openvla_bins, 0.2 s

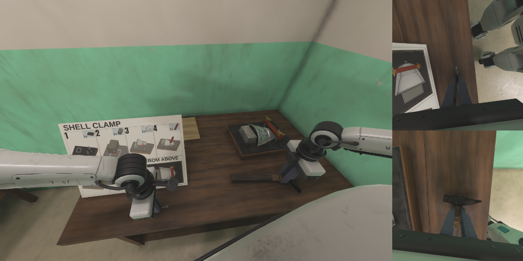R 364 197 547, 0 72 70, -1 70 -72, 16. L -143 275 469, 0 72 69, 13 69 -71, 7. Base. Head -22 44. Camera 559, 0 -72 -70

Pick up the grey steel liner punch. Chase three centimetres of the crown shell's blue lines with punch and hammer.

128 128 128 128 128 128 1 128 128 128 128 128 128 0 128 128 128 128 128
